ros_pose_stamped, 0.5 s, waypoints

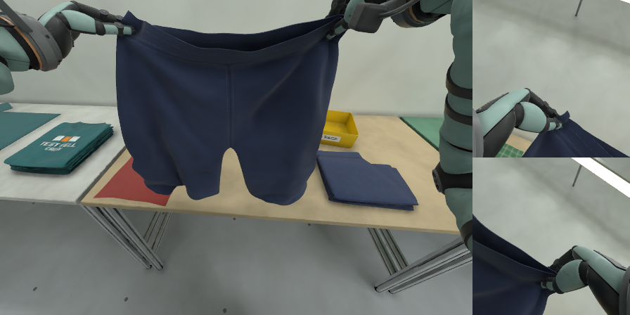R 499 -114 514, 68 18 -70, 70 10 71, 0, tips 13 32 105, 19 42 105, 3 40 105. L 496 227 513, 57 -79 -21, -80 -49 -33, 0, tips 14 -34 106, 18 -43 106, 3 -40 105. Base. Head 5 36. Camera 136 8 550, 75 7 -66, 8 -100 -1
right_pose: {position: {x: 0.4986, y: -0.1141, z: 0.5140}, orientation: {x: 0.593, y: 0.707, z: 0.315, w: 0.220}}
right_gripper: {position: 0.0000}
right_thumb: {thumb_x: 0.0129, thumb_y: 0.0320, thumb_z: 0.1053}
right_index: {index_x: 0.0187, index_y: 0.0419, index_z: 0.1055}
right_middle: {middle_x: 0.0028, middle_y: 0.0395, middle_z: 0.1049}
left_pose: {position: {x: 0.4964, y: 0.2269, z: 0.5129}, orientation: {x: 0.622, y: -0.468, z: 0.600, w: 0.185}}
left_gripper: {position: 0.0000}
left_thumb: {thumb_x: 0.0137, thumb_y: -0.0338, thumb_z: 0.1055}
left_index: {index_x: 0.0182, index_y: -0.0431, index_z: 0.1058}
left_middle: {middle_x: 0.0030, middle_y: -0.0396, middle_z: 0.1054}
base: {forward: 0.0000, left: 0.0000, turn_left: 0.000}
head: {pan: 0.081, tilt: 0.621}

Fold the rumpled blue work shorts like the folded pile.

right_pose: {position: {x: 0.4971, y: -0.1146, z: 0.5148}, orientation: {x: 0.593, y: 0.707, z: 0.316, w: 0.220}}
right_thumb: {thumb_x: 0.0176, thumb_y: 0.0676, thumb_z: 0.0856}
right_index: {index_x: 0.0138, index_y: 0.0172, index_z: 0.0915}
right_middle: {middle_x: 0.0046, middle_y: 0.0300, middle_z: 0.0989}
left_pose: {position: {x: 0.4954, y: 0.2265, z: 0.5139}, orientation: {x: 0.621, y: -0.468, z: 0.601, w: 0.184}}
left_thumb: {thumb_x: 0.0179, thumb_y: -0.0701, thumb_z: 0.0849}
left_index: {index_x: 0.0151, index_y: -0.0181, index_z: 0.0918}
left_middle: {middle_x: 0.0047, middle_y: -0.0286, middle_z: 0.0984}
base: {forward: -0.0007, left: 0.0004, turn_left: 0.000}
head: {pan: 0.072, tilt: 0.628}
